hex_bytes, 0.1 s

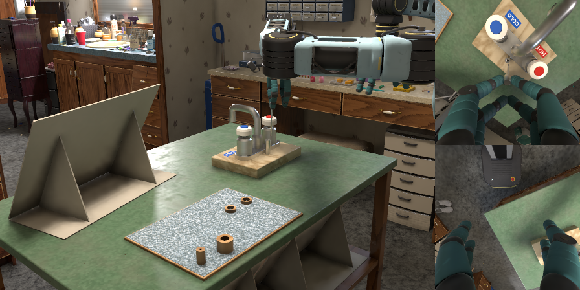R 447 271 1273, 0 100 0, -90 0 -43, 112, tips 19 -66 131, 19 66 131, -19 66 131, -19 -66 131. L 169 327 1337, 0 100 -1, -5 1 100, 9, tips 18 12 131, 19 -13 131, -19 -6 128, -19 6 128. Base. Camera 1356, -1 32 95, 100 3 0

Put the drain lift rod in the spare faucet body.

8008008008008008000008008008008008008008008008008008008008228098208237EF7ECFFF800800800800800800800800800800800800800800800
